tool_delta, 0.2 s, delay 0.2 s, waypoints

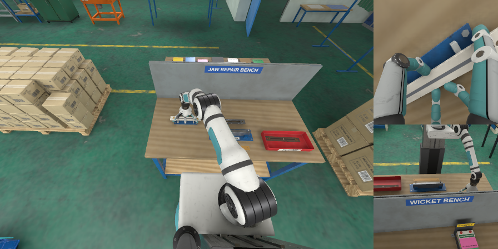R -8 928 687, 0 100 0, 3 0 100, 36, tips 0 -29 133, 99 -32 140, 14 20 132, -14 20 132, -99 -32 140. Base. Camera 943, 0 83 56, 100 0 0

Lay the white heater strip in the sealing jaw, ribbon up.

R496499467500500500485t500506497i491503505m498495497r502495498l505502503 B500500500
